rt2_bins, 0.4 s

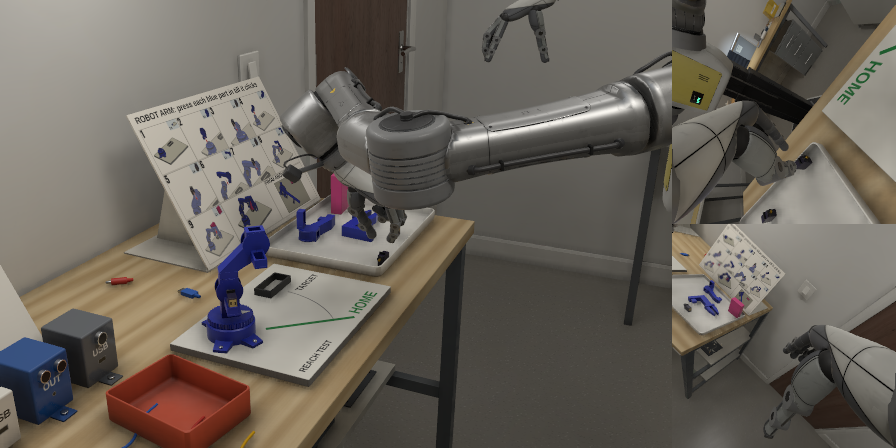R 498 -361 302, 0 0 -100, 96 29 0, 104, tips 9 -10 133, 25 112 135, 6 113 135, -11 113 131. L 552 207 70, 1 -35 -94, 100 3 0, 9, tips 16 -33 134, 16 -68 136, 7 -47 81, -11 -43 72. Camera 52 1268 545, 45 -81 -36, -87 -48 0

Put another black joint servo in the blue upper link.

0 128 128 128 128 128 128 0 128 128 128 128 128 128 128 128 128 128 128 128 128 122 104 128 128 128 233 128 128 128 128 128 128 128 128 128 128 128 128
